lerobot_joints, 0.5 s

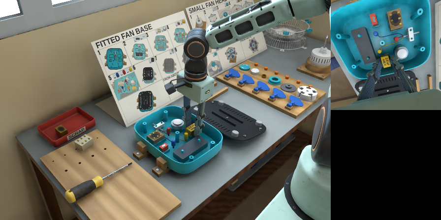R joints 67 68 67 110 -75 61 -52, 468 -149 832, 1 0 -100, 100 -5 1, 32. Torso joints 371. Base. Camera -25 461 1469, 57 -57 -59, -71 -70 -1
{"j1.pos": 67.0, "j2.pos": 67.5, "j3.pos": 66.7, "j4.pos": 110.5, "j5.pos": -75.3, "j6.pos": 61.4, "j7.pos": -51.8, "grip.pos": 23, "t1.pos": 370.7, "forward.pos": 0.0, "left.pos": 0.0, "turn_left.pos": 0.0}

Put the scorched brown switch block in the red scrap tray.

{"j1.pos": 68.7, "j2.pos": 64.7, "j3.pos": 71.4, "j4.pos": 109.9, "j5.pos": -69.3, "j6.pos": 64.0, "j7.pos": -54.8, "grip.pos": 23, "t1.pos": 371.3, "forward.pos": 0.0, "left.pos": 0.1, "turn_left.pos": 0.0}
